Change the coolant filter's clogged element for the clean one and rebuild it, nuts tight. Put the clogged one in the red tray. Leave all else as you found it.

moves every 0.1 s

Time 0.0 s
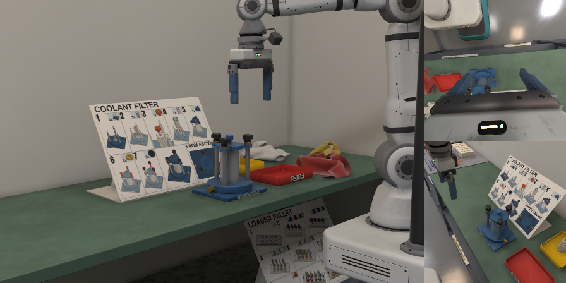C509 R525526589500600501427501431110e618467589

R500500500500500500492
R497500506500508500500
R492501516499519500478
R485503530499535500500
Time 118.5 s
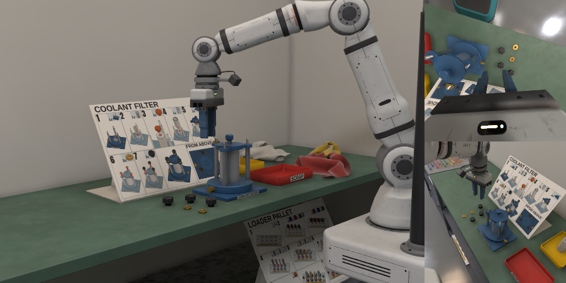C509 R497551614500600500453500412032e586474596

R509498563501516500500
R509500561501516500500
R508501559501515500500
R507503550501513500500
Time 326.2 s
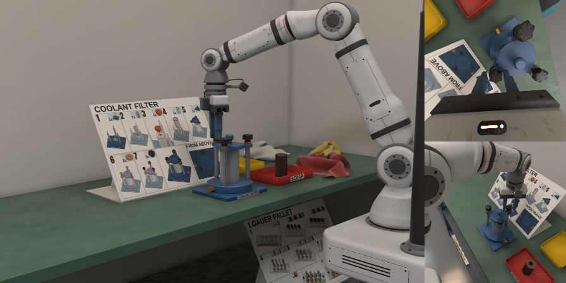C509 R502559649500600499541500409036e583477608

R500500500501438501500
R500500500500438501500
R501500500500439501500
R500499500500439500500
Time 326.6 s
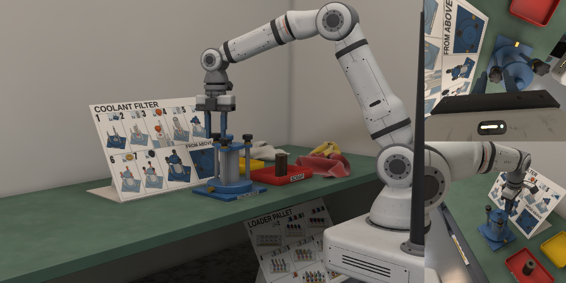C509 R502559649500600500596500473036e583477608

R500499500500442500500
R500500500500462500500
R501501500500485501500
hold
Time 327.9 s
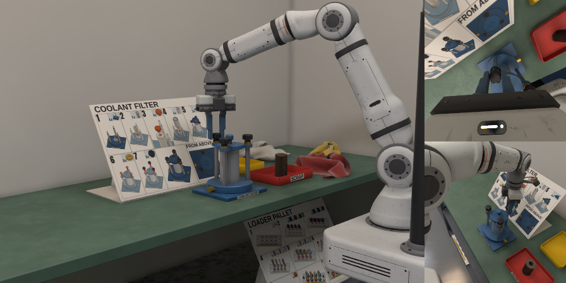C509 R502559649500600500596500528025e582477608

R500500499500504500500
R500500499500523500500
R500500499500544500500
R500500499500556500500
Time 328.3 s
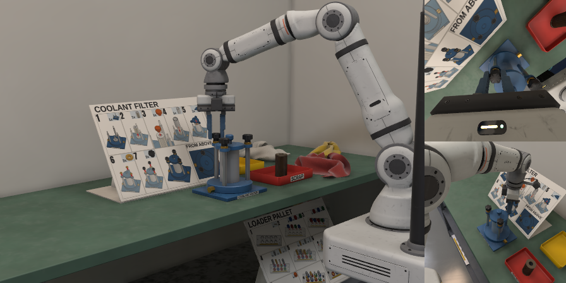C509 R502559649500600500600500498025e583477608

R500500499500558499500
R499500499500559499500
R499500499500559499500
R499500500499559499500
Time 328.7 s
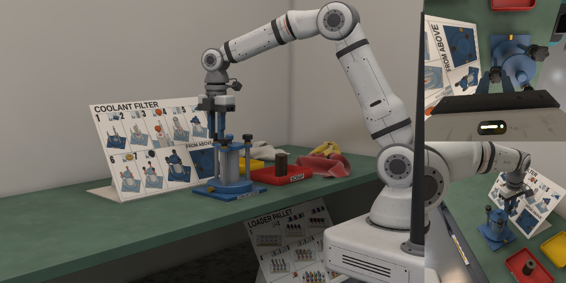C509 R502559649500600500567501426025e583477608

R499500500499559499500
R499500500499559499500
R499500500499559499500
R499500500499558499500
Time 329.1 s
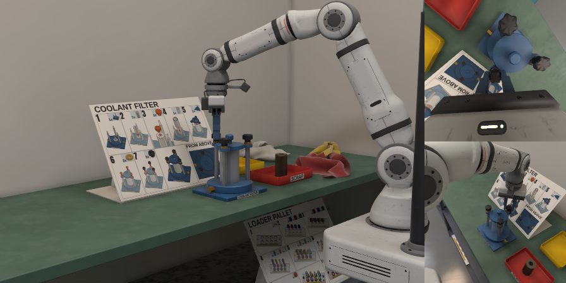C509 R503559649499600501491501400025e583477608

R499500500499559499500
R499500501498559499500
R499500501498559499500
R499500501499559500500
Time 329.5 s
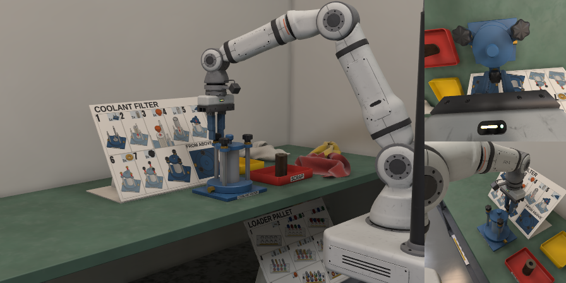C509 R502559648500600500421500438025e583477608

R499500501499559500500
R499500501499559500500
R499500501499558500500
R500500501499552500500
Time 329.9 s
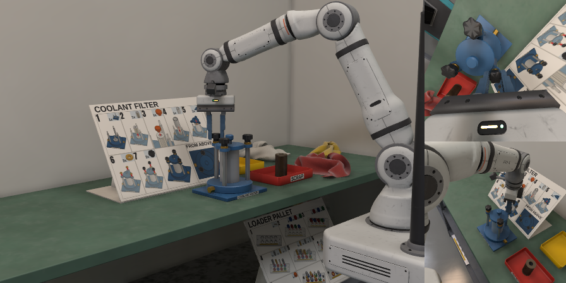C509 R502559648500600501401500515025e583477608

R500500501499544500500
R500500501499536500500
R500500501499531500500
R500500501499526500500
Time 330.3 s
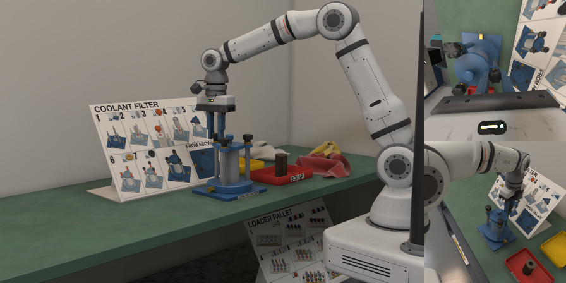C509 R502559648500600501422499562025e583477608

R500500501499522500500
R500500501499514500500
hold
hold
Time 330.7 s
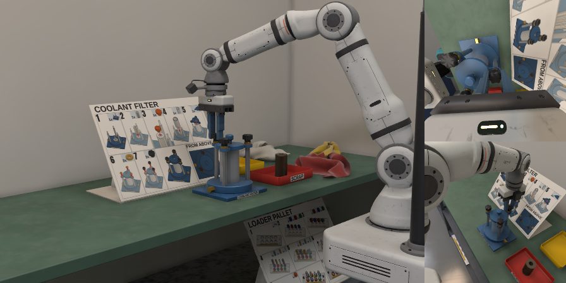C509 R502559648500600500434500575025e583477608

R500500501500503500513
hold
hold
hold
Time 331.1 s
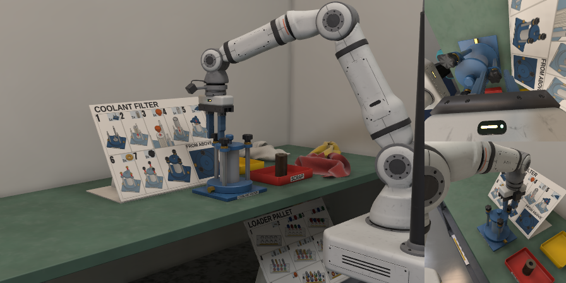C509 R502559649500600500436499576038e583477608

R501498500
R500491500
R500483500500500500503
R500476499
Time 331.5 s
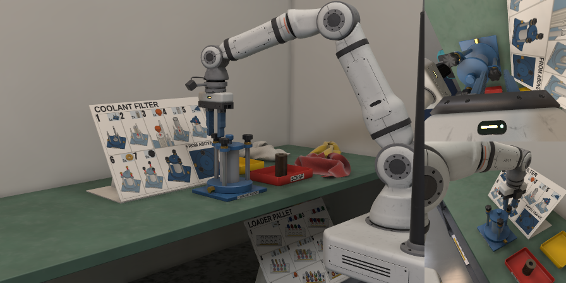C509 R502556649500600500436499577038e583476608

R502472499500500500514
R508463496
R518457492499500499515
R531459485
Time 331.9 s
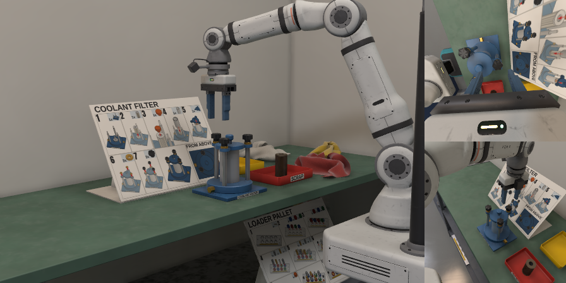C509 R506541647500600500436500577061e588474605

R541466480500500500515
R546473477
R545478478500499500506
R534485483
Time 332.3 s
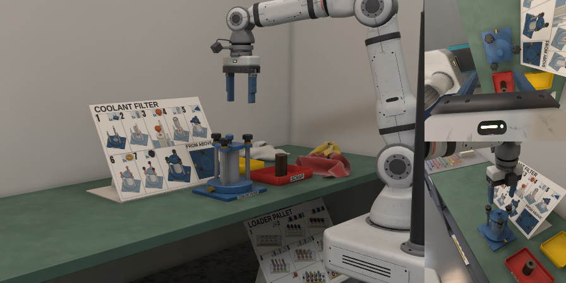C509 R523529638499600500436499577079e606468597

R523490489
R511495494
R504498498
hold
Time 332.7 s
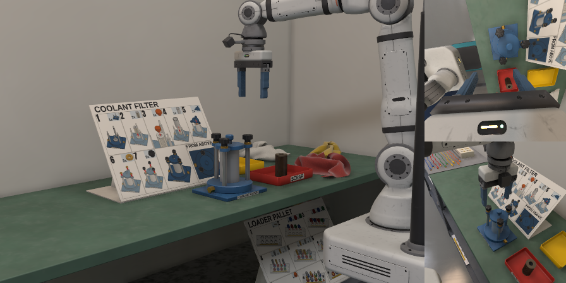C509 R529527635500600500435500576079e612468593

hold
hold
hold
hold
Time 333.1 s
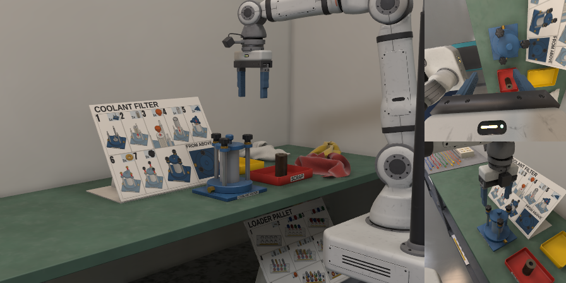C509 R529527635500600500435500576079e612468594

hold
hold
hold
hold
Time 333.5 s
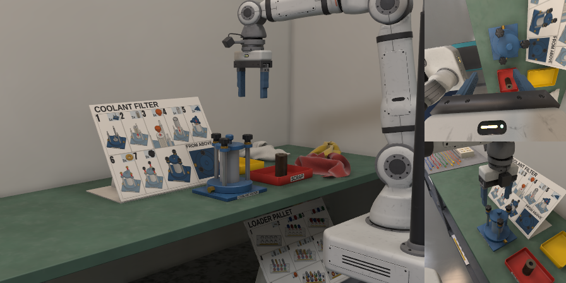C509 R529527635500600500435500576079e612468594

done
